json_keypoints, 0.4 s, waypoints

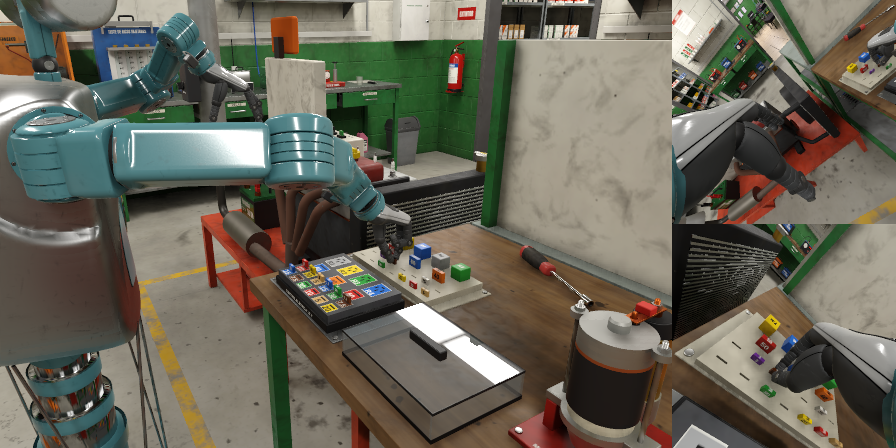R 646 -173 37, 9 0 -100, 100 0 9, 0, tips 15 39 124, 16 55 125, 7 43 72. L 443 187 288, 0 0 -100, -100 0 0, 96, tips 15 12 123, 21 -106 124, 4 -106 125. Base. Camera 72 -958 480, 45 82 -36, 87 -49 -2
{"right": {"points": [635.7, -173.4, 156.3, 636.3, -173.5, 35.9, 656.2, -173.5, 37.6], "thumb": [14.8, 39.2, 123.8], "index": [16.3, 54.5, 124.9], "middle": [6.7, 43.4, 71.7]}, "left": {"points": [442.6, 186.6, 408.1, 384.6, 186.5, 288.2, 500.6, 186.7, 288.1], "thumb": [15.2, 12.0, 123.1], "index": [21.2, -105.7, 124.2], "middle": [4.1, -106.2, 125.3]}, "base": [0.0, 0.0, 0.000]}

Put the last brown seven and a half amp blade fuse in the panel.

{"right": {"points": [635.7, -173.4, 164.3, 636.3, -173.5, 43.9, 656.2, -173.5, 45.6], "thumb": [16.8, 51.5, 119.5], "index": [18.1, 43.4, 120.5], "middle": [6.7, 43.5, 67.1]}, "left": {"points": [442.6, 186.4, 407.3, 384.6, 186.3, 287.3, 500.6, 186.4, 287.2]}, "base": [-0.1, 0.2, 0.000]}
